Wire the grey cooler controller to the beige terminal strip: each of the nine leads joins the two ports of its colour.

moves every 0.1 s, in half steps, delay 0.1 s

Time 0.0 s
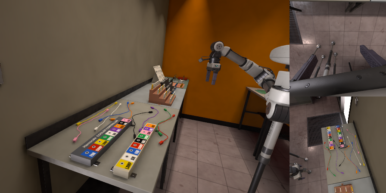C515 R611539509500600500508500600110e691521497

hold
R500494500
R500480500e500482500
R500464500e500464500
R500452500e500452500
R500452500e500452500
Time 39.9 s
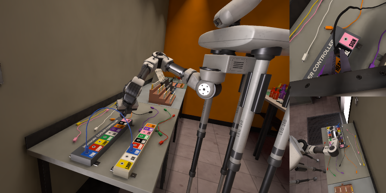C515 R472591462473579555591502542012e519508506

R493518515503500500500
R497508506
hold
hold
hold
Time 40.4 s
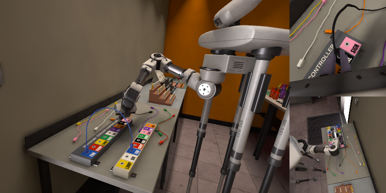C515 R470595465473576559591500543012e518510506

R503506494500500500490
R504514490e492504491
R503516492
R500514497
hold
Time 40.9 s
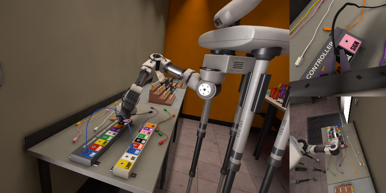C515 R470597464473576559590500543012e517511505

R500506503
R498506507
R497506508
R496506510
R496508510
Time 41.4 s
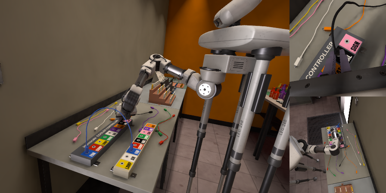C515 R470598464472576558590500543012e517512505

R498514507
R500520503
R500530503499500499500
R500538503494500497500
R500544503
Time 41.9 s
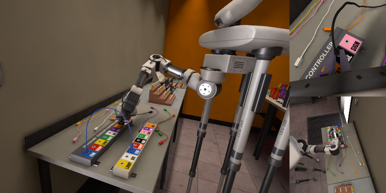C515 R470598464472575560590501543012e516513504

R500552503492500494500
R499544504
R499536504e501510504
R499522504494500494500
R499508504496500496500
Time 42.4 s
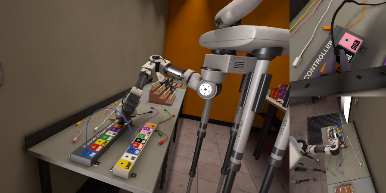C515 R470600464472575559591501542012e515514504

R499502504497500497500
R499498504
hold
R499498504
hold
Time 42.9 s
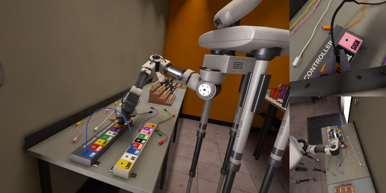C515 R470600464472577558590500543012e516513505

hold
R497502506494500497500
R498506507487500496500
R498514507486500494500
R499524504
R499532504494500497500
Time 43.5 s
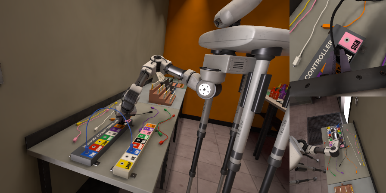C515 R470600464474580554590501543012e518514508

R499538504493500496500
hold
R499540504
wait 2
R499532504501500499500e494508497
R500524503510500504500e485502481
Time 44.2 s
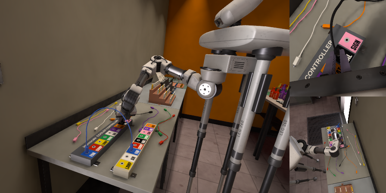C515 R470600464474580554590501543012e518514508

R500518503517500506500e479500473
R499512501515500505500
R500516503508502503500
R500524503501500501500
R500532503499500499500
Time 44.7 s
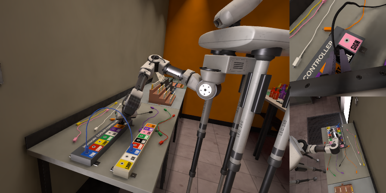C515 R470600464470572563590501543012e514513502

R500538503496500496500
R500540503494500497500
hold
hold
R499524504496500496500
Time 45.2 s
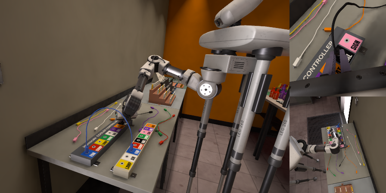C515 R470600464469570564591501542012e513514501

R499510504497500497500
R499502504
R499500504499500499500
R499498504
Re500492497
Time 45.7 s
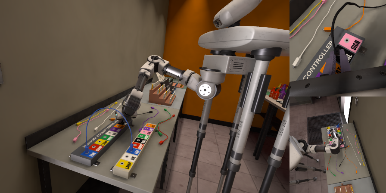C515 R470600464470571563590501543012e514514502

hold
hold
R500508503
R500514503501500501510
R499510504
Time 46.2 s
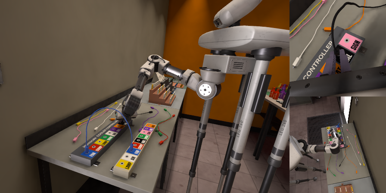C515 R470600464470571563590501543012e514513502

R499504504501500499520
hold
hold
hold
R503496497
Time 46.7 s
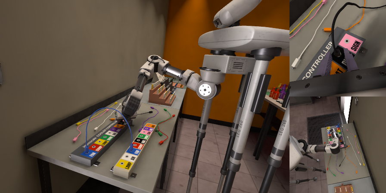C515 R470600464470571564590500543032e514514502

R509478483
R516458468e497474483
R528438454500498497500e498464477
R536430454500496492500e503460480
R540444481505492479500
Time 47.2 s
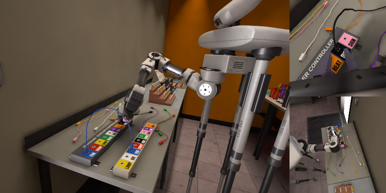C515 R474591458470571564590499543032e514509499

R538468516506488469500
R535490542505486462500
R529500550504484460500
R524504551504484460500
R523506553504484460500e529490530
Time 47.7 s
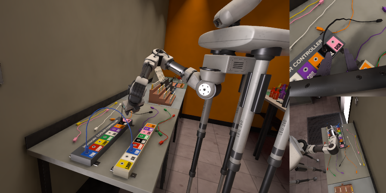C515 R483585464483575564580473553032e519504504

R523506553502484462500
R523506553499484462500
R523506550499482462500
R523504550499482462500
R523504550496482462500
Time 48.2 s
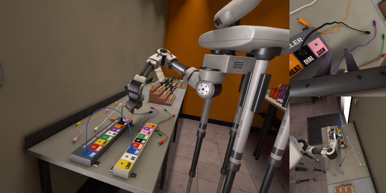C515 R489587477499577563558449563032e527503512

R523504553495484463500
R522506551494484462500e531498526
R523506550494482462500e528496520
R523504550492482463500
R524504551491482464500
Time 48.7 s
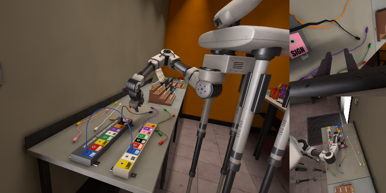C515 R494588489516578561529438573032e534503518

R522504551489484463500
R522504551488482464500
R523504550488482464500
R526504550485484464500
R523504550485484464500
